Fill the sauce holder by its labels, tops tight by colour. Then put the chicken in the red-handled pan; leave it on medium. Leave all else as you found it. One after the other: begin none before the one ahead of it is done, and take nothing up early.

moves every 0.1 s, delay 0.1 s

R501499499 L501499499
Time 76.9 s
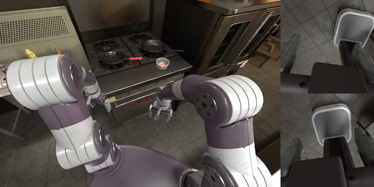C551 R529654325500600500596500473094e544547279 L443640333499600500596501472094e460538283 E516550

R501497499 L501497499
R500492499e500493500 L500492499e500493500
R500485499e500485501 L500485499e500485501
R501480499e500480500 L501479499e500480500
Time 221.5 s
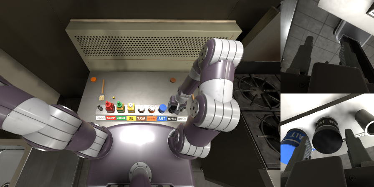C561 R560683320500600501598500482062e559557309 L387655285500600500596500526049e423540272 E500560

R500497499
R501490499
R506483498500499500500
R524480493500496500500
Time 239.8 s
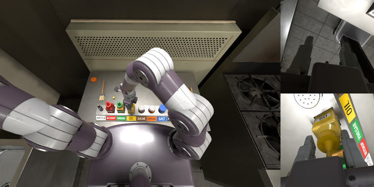C561 R485676321500600500492500400048e510558297 L387656285500600500596500526049e423541272 E500560

R501499500500450500500
R501500500500449500500
R501500500500449501500
R500499500500451501500
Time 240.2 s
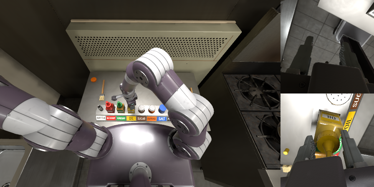C561 R484676321500600499556499417048e510558298 L387656285500600500596500526049e423541272 E500560

R500499500500457500500
R501500499500466500460
R501500499500481500460
R501500499501496500463
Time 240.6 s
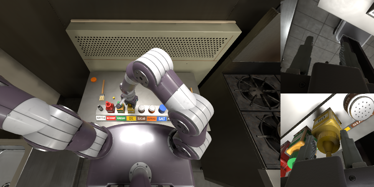C561 R484676321500600499593500462037e510558298 L387656285500600500596500526049e423541272 E500560

R501500499500513500500
R501500499500528500500
R501501500500540500500
R501501500500547500500
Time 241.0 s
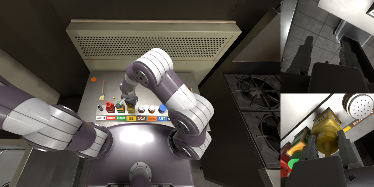C561 R484676321500600500573500432037e510558298 L387656285500600500596500526049e423541272 E500560

R501501500500550500500
R501501500500551500500
R501501500500551500500
R501501499500550500500
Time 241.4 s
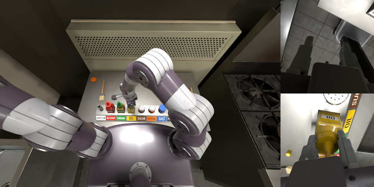C561 R484676321500600499515499401037e510558298 L387656285500600500596500526049e423541272 E500560

R501501499500544500500
R501501500500535500500
R501500501500522500500
hold
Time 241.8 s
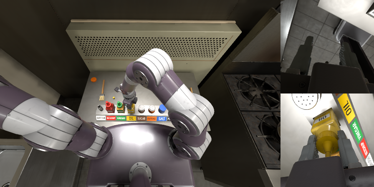C561 R484676321500600500459500409037e510558298 L387656285500600500596500526049e423541272 E500560

R501500501
hold
R501500501500503501512
hold
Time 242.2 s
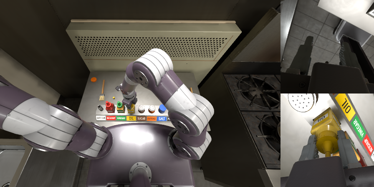C561 R484676321500600499456499410044e510558298 L387656285500600500596500526049e423541272 E500560

R501501500500502500500
R501500499
R501497499
R501490499
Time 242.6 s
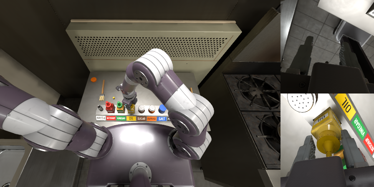C561 R484675321500600499455499411048e510558297 L387656285500600500596500526049e423541272 E500560

R504482499
R515475497501497500500
R529472498501494500524
R540477510501491501500
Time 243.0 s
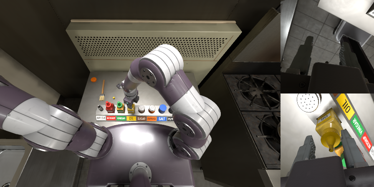C561 R491666320499600501459500409050e518550293 L387656285500600500596500526049e423541272 E500560

R547485526501489500500
R547493537501487499500
R545499541501486499500
R544503543502485499500
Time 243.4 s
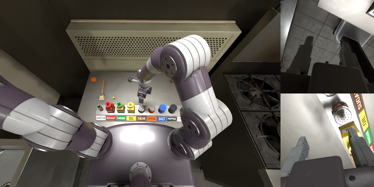C561 R512662337498600502479501402072e530548298 L387656285500600500596500526049e423541272 E500560

R543506544502484499500
R543508544502484498500
R543509545503483498500
R542511545503483498500
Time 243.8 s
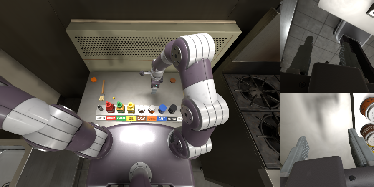C561 R528666355498600503501503400072e539554310 L387656285500600500596500526049e423541272 E500560

R541513544502483498500
R541516544503483498500
R541518543503483498500
R541520542502484496500
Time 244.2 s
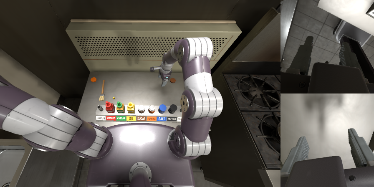C561 R547673376500600505529505405072e548566322 L387656285500600500596500526049e423541272 E500560

R541522541502485495500
R541526538502486494500
R540530534501487493500
R538535527501488493500
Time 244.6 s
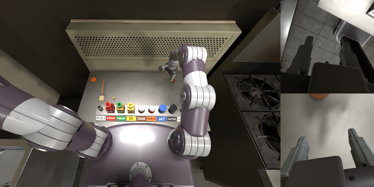C561 R564686393507600506549502413072e555584332 L387656285500600500596500526049e423541271 E500560

R534537520501490494500
R524531510501494496500
R514521503501497498500
R506510499501498499500
